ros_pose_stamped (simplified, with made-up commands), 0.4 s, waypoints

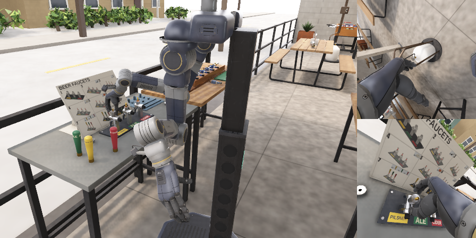R 540 -84 123, 0 0 -100, 90 -44 0, 47, tips 15 16 124, 24 77 126, 7 78 125, -10 42 58, -21 40 54. L -29 463 138, -58 -43 -69, 5 -87 50, 96, tips 15 12 123, 21 -106 124, 4 -106 125, -13 -107 122, -28 -104 102. Base. Camera -181 1053 682, 27 -87 -42, -95 -30 3
right_pose: {position: {x: 0.5400, y: -0.0837, z: 0.1228}, orientation: {x: 0.849, y: 0.528, z: -0.001, w: 0.000}}
right_gripper: {position: 0.0468}
right_thumb: {thumb_x: 0.0149, thumb_y: 0.0160, thumb_z: 0.1245}
right_index: {index_x: 0.0237, index_y: 0.0773, index_z: 0.1258}
right_middle: {middle_x: 0.0068, middle_y: 0.0784, middle_z: 0.1252}
right_ring: {ring_x: -0.0096, ring_y: 0.0421, ring_z: 0.0584}
right_little: {little_x: -0.0210, little_y: 0.0399, little_z: 0.0535}
left_pose: {position: {x: -0.0286, y: 0.4630, z: 0.1381}, orientation: {x: 0.917, y: -0.056, z: -0.303, w: 0.251}}
left_gripper: {position: 0.0960}
left_thumb: {thumb_x: 0.0150, thumb_y: 0.0120, thumb_z: 0.1231}
left_index: {index_x: 0.0211, index_y: -0.1057, index_z: 0.1242}
left_middle: {middle_x: 0.0040, middle_y: -0.1062, middle_z: 0.1253}
left_ring: {ring_x: -0.0125, ring_y: -0.1069, ring_z: 0.1215}
left_little: {little_x: -0.0281, little_y: -0.1044, little_z: 0.1022}
base: {forward: 0.0000, left: 0.0000, turn_left: 0.000}

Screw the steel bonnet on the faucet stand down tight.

right_pose: {position: {x: 0.5457, y: -0.0953, z: 0.1222}, orientation: {x: 0.850, y: 0.527, z: -0.001, w: 0.000}}
right_gripper: {position: 0.0506}
right_thumb: {thumb_x: 0.0147, thumb_y: 0.0133, thumb_z: 0.1244}
right_index: {index_x: 0.0237, index_y: 0.0793, index_z: 0.1257}
right_middle: {middle_x: 0.0067, middle_y: 0.0799, middle_z: 0.1257}
right_ring: {ring_x: -0.0096, ring_y: 0.0407, ring_z: 0.0642}
right_little: {little_x: -0.0211, little_y: 0.0397, little_z: 0.0575}
left_pose: {position: {x: -0.0285, y: 0.4629, z: 0.1381}, orientation: {x: 0.918, y: -0.056, z: -0.303, w: 0.251}}
base: {forward: -0.0001, left: 0.0001, turn_left: 0.000}
